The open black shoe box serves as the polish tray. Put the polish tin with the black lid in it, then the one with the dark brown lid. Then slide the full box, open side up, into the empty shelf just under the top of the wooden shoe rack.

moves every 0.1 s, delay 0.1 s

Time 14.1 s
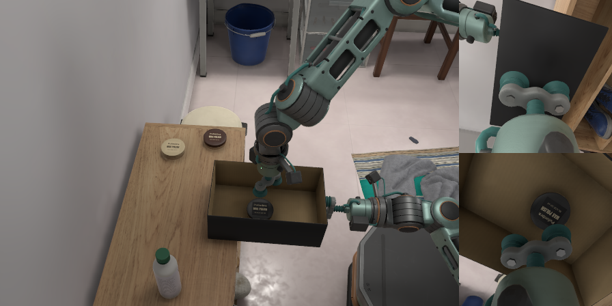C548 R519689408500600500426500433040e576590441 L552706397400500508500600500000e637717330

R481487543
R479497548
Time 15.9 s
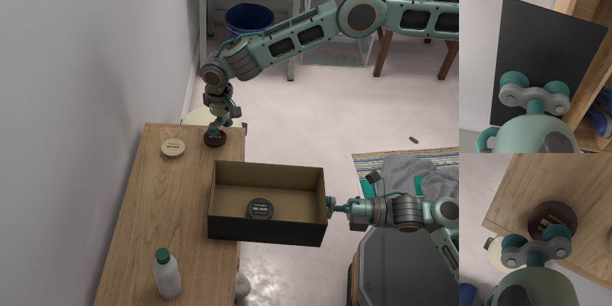C548 R492705463500600500426500432040e567618461 L552706397400500508500600500000e637717330

R504511499
R503513499
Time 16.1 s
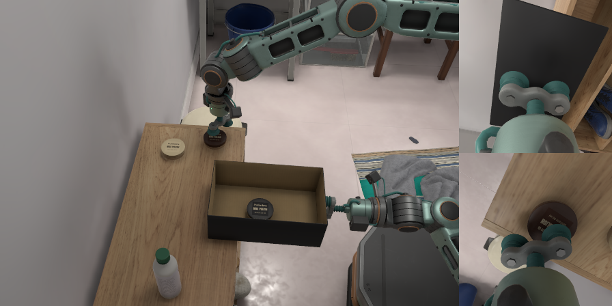C548 R493706463500600500426500432040e567620460 L552706397400500508500600500000e637717330

R502509500
R503506499
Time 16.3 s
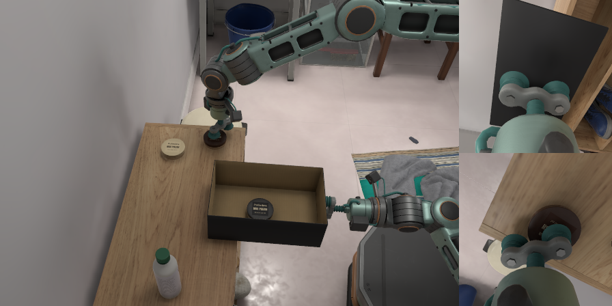C548 R493709463500600500426500432000e567622460 L552706397400500508500600500000e637717330

hold
hold
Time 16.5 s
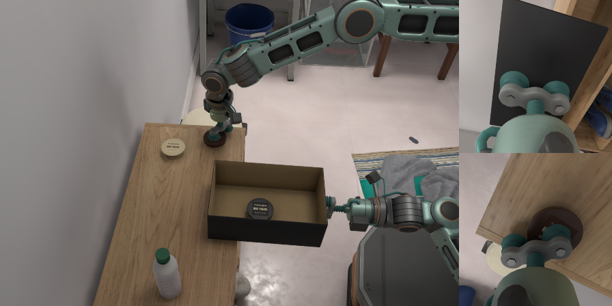C548 R493709462499600499426499432000e567621461 L552706397400500508500600500000e637717330

hold
R503490501
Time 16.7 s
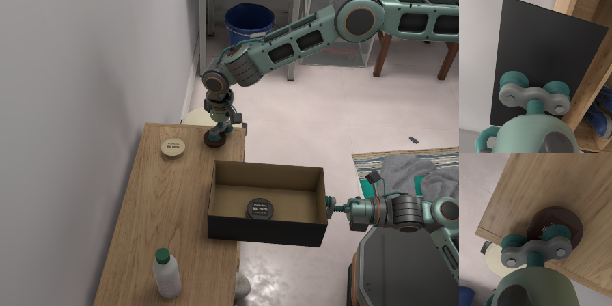C548 R493709462499600499426498432000e567621461 L552706397400500508500600500000e637717330

R503478501
R504463499
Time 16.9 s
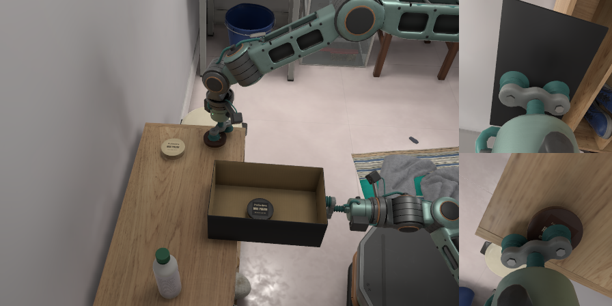C548 R492707463499600499426498432000e567617461 L552706397400500508500600500000e637717330

R507455495
R512451488
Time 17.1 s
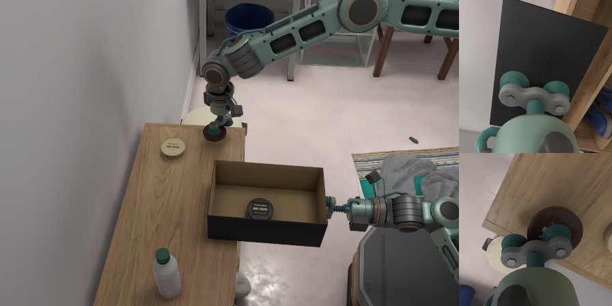C548 R493699462498600499426498432000e569609462 L552706397400500508500600500000e637717330

R519455479
R527466469
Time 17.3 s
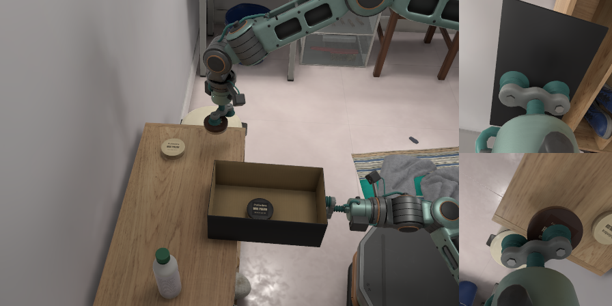C548 R496686457498600499426498432000e571599461 L552706397400500508500600500000e637717330

R532478461
R534489457
